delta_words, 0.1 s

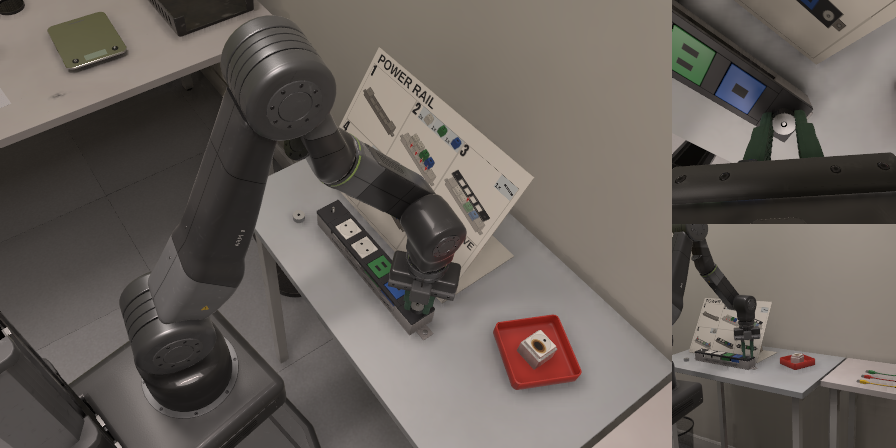R 150 945 540, 0 100 0, 97 0 -26, 22. Camera 1005, 0 80 61, 100 0 0

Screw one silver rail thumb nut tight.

R up 1 cw 7 close 22
